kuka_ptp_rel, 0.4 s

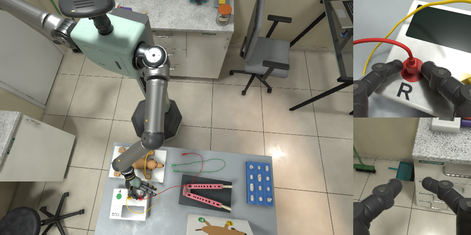R joints 3 110 -104 134 -56 -43 2, -226 -554 254, -75 -39 -53, -47 88 1, 23, tips 0 -21 145, 23 103 129, 0 19 147, -23 102 129. L joints 78 23 -123 71 -53 -49 -95, 690 316 90, 58 50 -64, 57 -81 -11, 21, tips 0 20 145, 23 -100 132, 0 -18 146, -23 -98 133. Torso joints 883. Base. Camera 504 537 1263, -29 -16 -94, -37 93 -4

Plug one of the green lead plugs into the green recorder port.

R: PTP_REL {A1 0.00, A2 0.00, A3 0.02, A4 0.05, A5 -0.07, A6 -0.02, A7 0.08}
R: GRIP(22.9)
L: PTP_REL {A1 2.85, A2 4.29, A3 8.07, A4 10.75, A5 -13.68, A6 1.13, A7 10.07}
L: GRIP(23.5)
L: SET_thumb({thumb_x 0.0, thumb_y -2.8, thumb_z -0.3})
L: SET_index({index_x 0.0, index_y -2.3, index_z -2.3})
L: SET_middle({middle_x 0.0, middle_y 1.3, middle_z -0.5})
L: SET_ring({ring_x 0.0, ring_y -1.3, ring_z -0.4})
